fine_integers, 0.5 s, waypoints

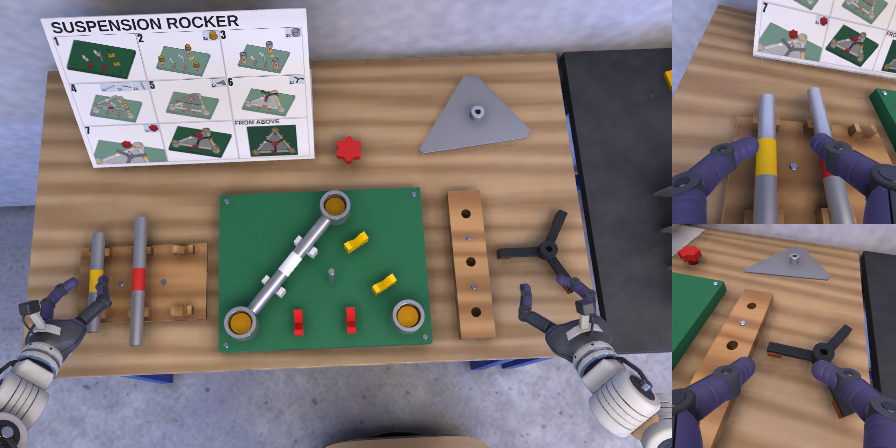R 503 -176 123, 79 15 -59, 19 -98 0, 45, tips 0 -31 146, 0 30 146. L 550 577 91, 82 -17 -55, -3 -97 25, 41, tips 0 29 146, 0 -28 146. Base. Camera 321 171 1159, 28 -1 -96, -5 -100 0
50321,-17557,12260,-27168,-2669,-13791,4465,0,-3121,14600,0,3004,14607,54984,57747,9081,25699,1317,13426,4056,0,2914,14628,0,-2802,14648,0,0,0

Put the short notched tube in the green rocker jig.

50306,-17586,12265,-27162,-2664,-13795,4481,0,-3145,14604,0,3038,14613,54980,58669,9003,25738,1707,13465,4073,0,2923,14626,0,-2897,14725,-1,-2,0
